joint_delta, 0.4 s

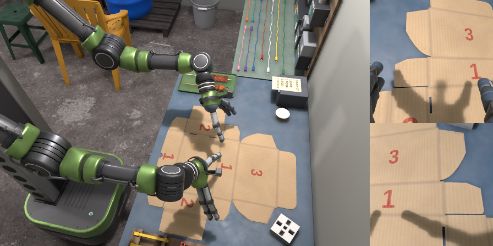R joints 0 33 60 52 -70 66, 784 -125 845, 55 13 -82, 7 -99 -11, 126, tips 0 -102 127, 12 101 129, -12 101 129. L joints 1 33 62 56 -74 65, 777 116 860, 54 -21 -81, -12 -98 17, 126, tips 0 75 145, 12 -74 147, -12 -74 147. Torso joints 593. Base. Camera 797 -524 1684, -16 59 -79, 97 22 -4

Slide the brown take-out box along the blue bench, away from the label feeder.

R498509447514528464500t500499499i500501500m500501500 L499504455511523465500 B500500500
